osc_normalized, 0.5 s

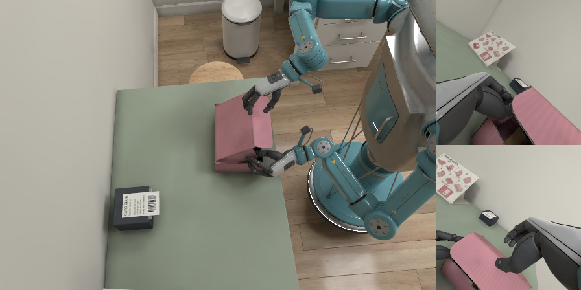R 546 37 208, 27 25 -93, 93 17 32, 38, tips 15 20 124, 21 73 126, 4 74 125. L 571 149 101, 90 -40 -17, -41 -91 0, 1, tips 17 -37 124, 22 -53 126, 5 -53 125. Base. Camera 646 623 1143, 3 -45 -89, -100 2 -4

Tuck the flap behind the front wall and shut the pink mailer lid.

[0.045, 0.153, -0.107, -0.072, 0.016, 0.021, 0.19, 0.000, 0.000, 0.000, 0.000, 0.000, 0.000, 0.000, 0.000, 0.000, 0.000, 0.000, 0.000, 0.000, 0.000, 0.000, 1.00, -0.007, -0.002, -0.003, 0.000, 0.000, 0.000, 0.000, 0.000, 0.000, 0.000, 0.000, 0.000]
